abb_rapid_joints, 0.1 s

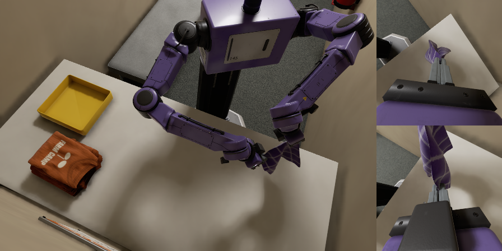R joints 70 44 106 97 -55 -74 -31, 519 -47 202, -1 66 -75, 99 9 7, 6. L joints 126 -2 56 75 -20 -116 15, 508 40 300, 2 45 -89, 99 10 7, 3. Torso joints 777. Base. Camera 812 -414 1093, -47 12 -87, 21 98 2
T_ROB_R: MoveAbsJ [70.5,43.7,106.0,97.3,-54.9,-74.3,-30.7], vmax, fine, tool0;
T_ROB_R: g_MoveTo 6.2;
T_ROB_L: MoveAbsJ [126.0,-1.9,55.8,75.0,-19.8,-116.0,14.8], vmax, fine, tool0;
T_ROB_L: g_MoveTo 3.2;
Set_torso [776.6];
Set_base [0.0,0.0,0.0];

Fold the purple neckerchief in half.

T_ROB_R: MoveAbsJ [65.3,43.8,109.1,98.8,-54.7,-69.1,-32.8], vmax, fine, tool0;
T_ROB_R: g_MoveTo 3.3;
T_ROB_L: MoveAbsJ [127.0,-4.5,54.1,73.8,-16.1,-121.2,15.1], vmax, fine, tool0;
T_ROB_L: g_MoveTo 3.0;
Set_base [0.1,0.0,0.0];
